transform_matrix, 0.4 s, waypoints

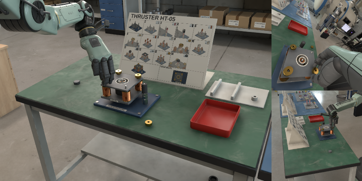R 591 186 112, 0 0 -100, -27 -96 0, 21, tips 20 35 148, 31 76 150, 8 75 150, -13 52 67. Base. Camera 18 -589 565, 60 64 -47, 71 -71 -5
matrix: 0.963 -0.271 -0.003 0.591 -0.271 -0.963 0.001 0.186 -0.003 0.000 -1.000 0.112; gripper: 0.021; thumb: 0.020 0.035 0.148; index: 0.031 0.076 0.150; middle: 0.008 0.075 0.150; ring: -0.013 0.052 0.067
base: 0.000 0.000 0.000

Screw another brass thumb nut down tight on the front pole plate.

matrix: 0.943 0.333 0.005 0.590 0.333 -0.943 0.000 0.186 0.005 0.002 -1.000 0.112; gripper: 0.027; thumb: 0.020 0.033 0.148; index: 0.031 0.079 0.150; middle: 0.007 0.080 0.150; ring: -0.013 0.051 0.070
